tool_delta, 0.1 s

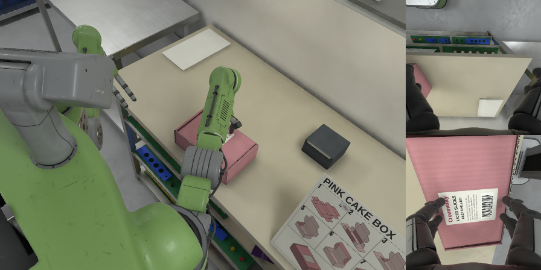R 70 979 752, -5 100 -6, -72 -8 -69, 102, tips 18 -58 147, 18 60 147, -18 60 147, -18 -70 144. L -299 921 920, 16 98 14, -65 0 76, 126, tips 18 101 127, 18 -102 129, -18 -101 129, -18 101 129. Base. Camera 1958, 2 79 61, 100 -2 0

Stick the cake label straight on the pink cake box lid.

R501481495508499500502t500498500i500500500m500499500r500509502 L500500500i500500500m500500500r500501500 B500500500
